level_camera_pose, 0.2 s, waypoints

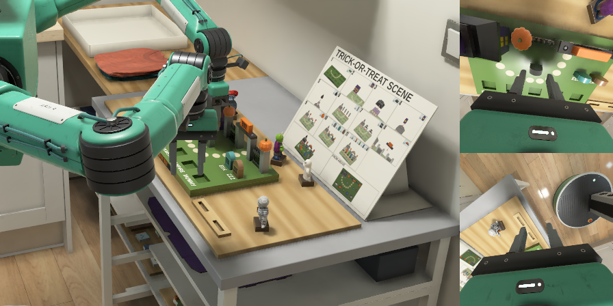R -51 728 1360, 0 100 0, -100 0 -8, 42. L -9 811 1764, 1 100 1, 41 0 -91, 44. Base. Camera 1709, 2 45 89, 100 -5 0
R487682590500600500400500492042 L498703691501600501541500409044 B500500500

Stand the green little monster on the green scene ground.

R500685595500600500400501492042 L500693691501600500540500409044 B499500500
